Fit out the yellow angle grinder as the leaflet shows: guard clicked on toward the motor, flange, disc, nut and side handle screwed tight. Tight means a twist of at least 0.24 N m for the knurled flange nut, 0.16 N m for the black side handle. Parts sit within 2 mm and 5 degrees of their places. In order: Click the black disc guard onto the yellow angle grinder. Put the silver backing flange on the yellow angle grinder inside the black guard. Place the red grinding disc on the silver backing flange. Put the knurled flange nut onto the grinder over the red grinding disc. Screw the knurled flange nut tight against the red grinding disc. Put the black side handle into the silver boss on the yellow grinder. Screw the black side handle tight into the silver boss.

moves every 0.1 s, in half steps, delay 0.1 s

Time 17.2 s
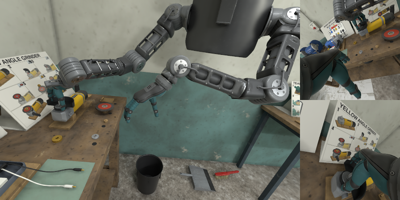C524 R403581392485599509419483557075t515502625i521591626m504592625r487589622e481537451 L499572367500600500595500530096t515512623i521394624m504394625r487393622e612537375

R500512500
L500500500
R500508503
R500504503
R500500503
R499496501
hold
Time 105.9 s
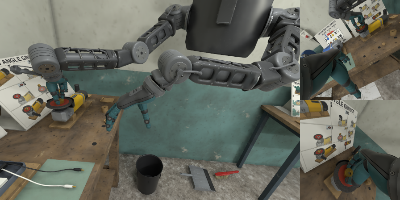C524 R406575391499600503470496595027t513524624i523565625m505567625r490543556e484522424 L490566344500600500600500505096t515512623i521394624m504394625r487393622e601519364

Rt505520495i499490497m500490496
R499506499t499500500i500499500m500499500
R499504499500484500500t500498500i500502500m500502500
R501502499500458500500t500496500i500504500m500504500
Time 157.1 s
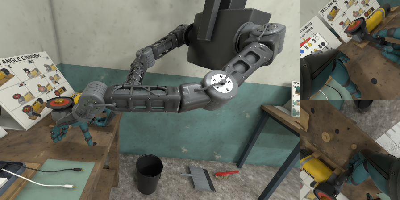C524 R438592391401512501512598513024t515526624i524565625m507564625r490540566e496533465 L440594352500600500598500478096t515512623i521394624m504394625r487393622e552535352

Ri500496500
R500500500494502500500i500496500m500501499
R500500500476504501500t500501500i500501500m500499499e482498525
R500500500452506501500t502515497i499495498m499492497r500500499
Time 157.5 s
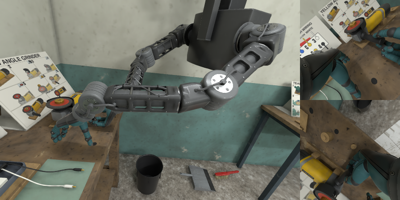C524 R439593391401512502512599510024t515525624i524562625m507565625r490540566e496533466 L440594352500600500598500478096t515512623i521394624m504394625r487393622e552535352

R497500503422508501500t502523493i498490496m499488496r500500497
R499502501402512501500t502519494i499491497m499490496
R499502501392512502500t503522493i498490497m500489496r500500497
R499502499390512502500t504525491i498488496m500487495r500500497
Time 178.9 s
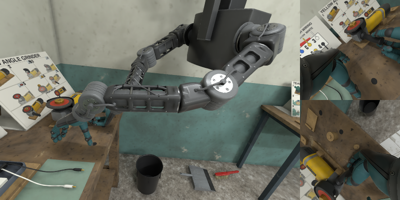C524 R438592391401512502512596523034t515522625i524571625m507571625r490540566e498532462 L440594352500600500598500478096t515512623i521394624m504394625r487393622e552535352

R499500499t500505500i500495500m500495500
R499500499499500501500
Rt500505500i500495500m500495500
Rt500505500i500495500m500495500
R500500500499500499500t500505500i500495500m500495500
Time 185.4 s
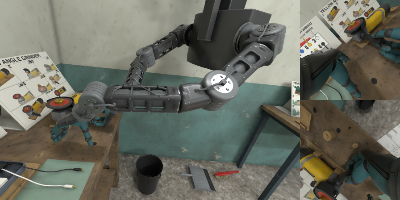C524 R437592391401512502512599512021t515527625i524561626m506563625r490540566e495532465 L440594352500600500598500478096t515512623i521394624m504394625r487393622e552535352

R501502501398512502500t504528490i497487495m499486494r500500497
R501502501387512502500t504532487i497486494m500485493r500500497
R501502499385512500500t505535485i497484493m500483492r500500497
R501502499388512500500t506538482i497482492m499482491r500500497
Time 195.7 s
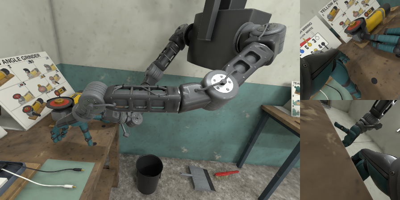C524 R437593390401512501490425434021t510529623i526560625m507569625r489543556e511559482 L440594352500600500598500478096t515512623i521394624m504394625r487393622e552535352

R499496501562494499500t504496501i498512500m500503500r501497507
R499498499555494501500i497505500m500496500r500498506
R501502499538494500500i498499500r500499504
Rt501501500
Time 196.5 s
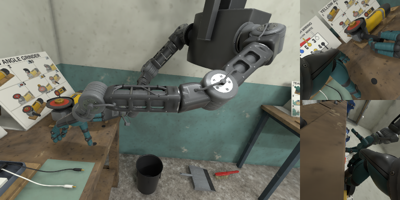C524 R437593391401512501495464407033t514523624i523571625m507571625r490540566e504558495 L440594352500600500598500478096t515512623i521394624m504394625r487393622e552535352

Rt501505500i500497501m500495500
hold
Rt500505500i500496500m500495500
Rt500504500i500494500m500499500
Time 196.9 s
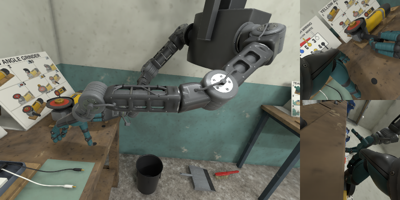C524 R437593391401512501495464407026t515527624i523569626m507567626r490540566e504558495 L440594352500600500598500478096t515512623i521394624m504394625r487393622e552535352

Rt500504500i500494500
Rt500499500i500494500
Rt500506498i500496498m500495498
Rt502520493i499490496m499489495r500501498
R499500501497502500500t503529489i498487495m499486494r500500497
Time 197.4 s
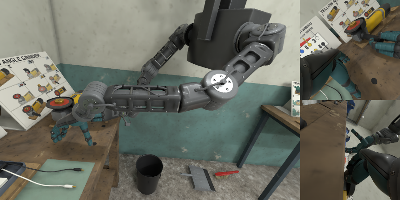C524 R437593391401512501495464407022t515528624i524564626m507567625r490540566e504558495 L440594352500600500598500478096t515512623i521394624m504394625r487393622e552535352

R499498499476504501500t503527490r500500497
R500498497452506501500i498487496r500500497
R499498499438508501500t504528488i498486495m499485494r500500497
R499496501441508501500t507532486i497486495m499483493r500500497
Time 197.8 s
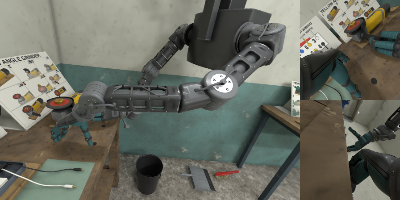C524 R437593391401512502492450414018t513531624i524562625m506566625r490540562e506559491 L440594352500600500598500478096t515512623i521394624m504394625r487393622e552535352

R500496503460504501500t510536483i497485494m499481492r500500497
R500494503482502501500t512536483m499480491r500501497
Rt514536483
Rm497479491r500501498
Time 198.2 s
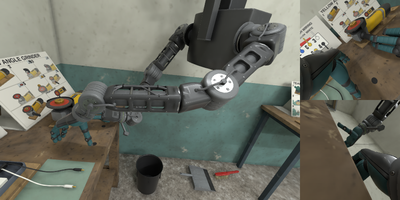C524 R437593390401512501491428431016t508532623i525559624m508567625r490541558e510559483 L440594352500600500598500478096t515512623i521394624m504394625r487393622e552535352

hold
Rt508519494i498493498m499489496 L499496501
R500496503501502501500t499500500i499500500m501500500r500500501 L499486501
R499496501504502502500t499498500i500502500m502502500 L500478500
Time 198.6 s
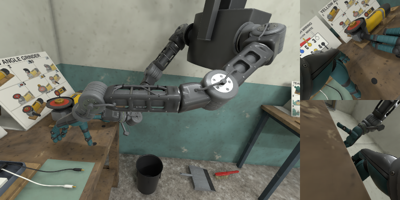C524 R437593390401512501490428432016t509532623i525560625m506566625r490542557e510559483 L440594352500600500598500478096t515512623i521394624m504394625r487393622e552535352

R499496501506500500500t500496500i500504500m501504500 L500476500
R508496503t502489500i501511500m502510500r500499502 L499476501
R525500504t505486500i501516500m500511500r500499505 L499474501
R547500500t505490500i498512500m499505500r500499506 L500474500
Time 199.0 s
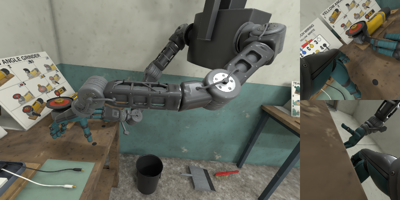C524 R437592391401512502491430430028t509526624i526565625m508572625r490541558e510559484 L440589353500600500598500478096t515512623i521394624m504394625r487393622e552533350

R559494499t504497500i497505500m498500500r500500505 L501476499
R562476499r500500503 L500476500
R555448501497502500500r500500502e497508532 L500474500
R547432500496502501500 L499474499
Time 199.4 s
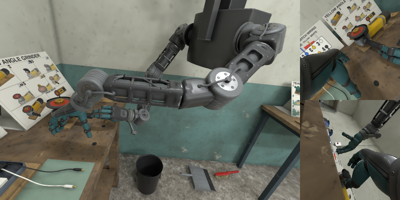C524 R448591390401512501490430429045t514517624i524577625m507577625r490540565e512562489 L440584352500600500598500478096t515512623i521394624m504394625r487393622e552532349

R540430499496500501500 L499476499
R530444500 L500476500
R520462501497500500500 L501476501
R511480500 L500480500
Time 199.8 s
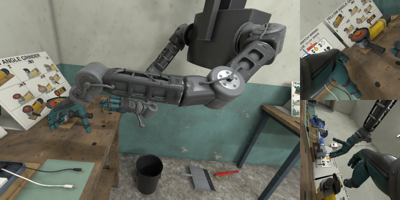C524 R457578390401512502490428431045t515517624i523576625m506577625r490540566e511563495 L440579352500600500598500478096t515512623i521394624m504394625r487393622e552531348

L500488500
hold
hold
hold
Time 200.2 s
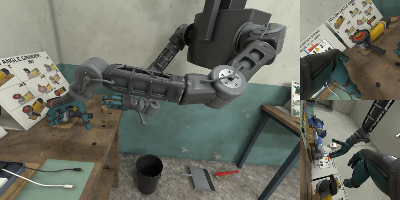C524 R458575391401512502490427432045t515517624i523576625m506577625r490540566e511563495 L440576352500600500598500478096t515512623i521394624m504394625r487393622e553530347

hold
hold
hold
hold
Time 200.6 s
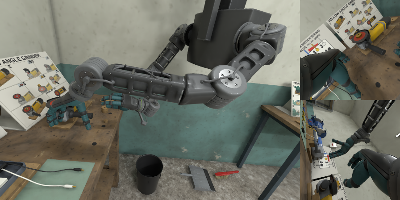C524 R458575390401512502490427432045t515517624i523576625m506577625r490540566e511563495 L440576352500600500598500478096t515512623i521394624m504394625r487393622e553530347

hold
hold
hold
hold
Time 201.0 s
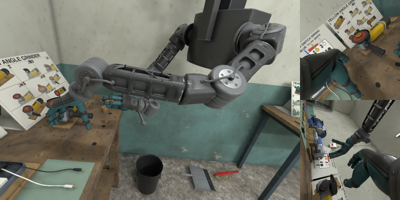C524 R458575390401512502490427432045t515517624i523576625m506577625r490540566e511563495 L440576352500600500598500478096t515512623i521394624m504394625r487393622e553530347

done
